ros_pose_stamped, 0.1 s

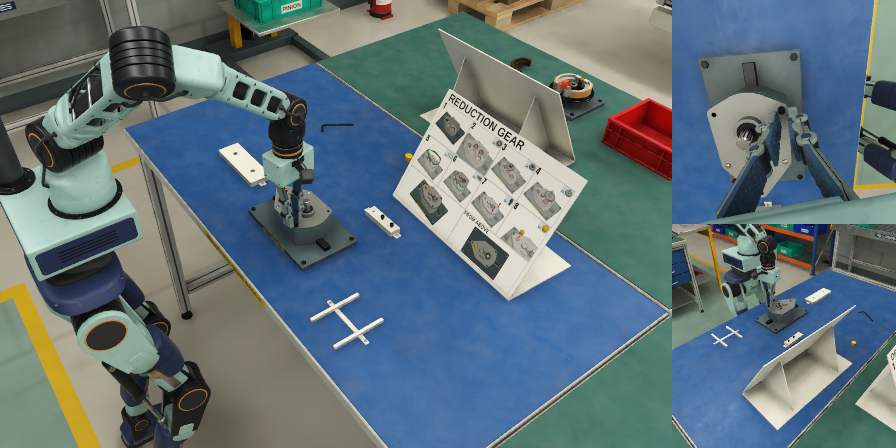R 409 -195 92, 0 0 -100, -98 -19 1, 12. Base. Camera -128 -1152 1057, 42 61 -67, 82 -57 -1
pose: {position: {x: 0.4091, y: -0.1947, z: 0.0925}, orientation: {x: 0.771, y: -0.637, z: -0.001, w: 0.002}}
gripper: {position: 0.0118}
base: {forward: 0.0000, left: 0.0000, turn_left: 0.000}

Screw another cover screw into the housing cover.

pose: {position: {x: 0.4089, y: -0.1947, z: 0.0954}, orientation: {x: 0.771, y: -0.637, z: -0.002, w: 0.002}}
gripper: {position: 0.0112}
base: {forward: -0.0001, left: -0.0001, turn_left: -0.001}
